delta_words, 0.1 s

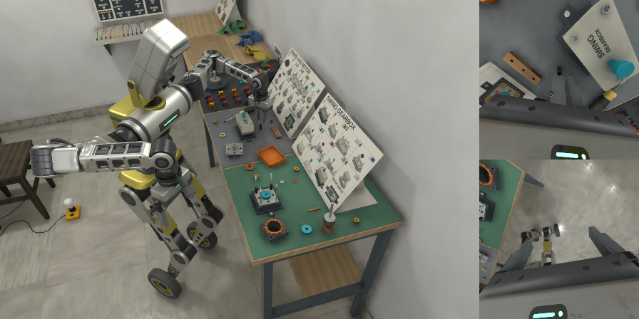R -217 763 644, 0 100 0, -50 0 -87, 110. L 54 991 1386, 0 100 0, -76 0 65, 24. Base. Camera 1055, -3 67 74, 100 5 0

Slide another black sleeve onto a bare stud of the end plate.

R right 0 L down 20 away 1 tipaway 0 B500500500
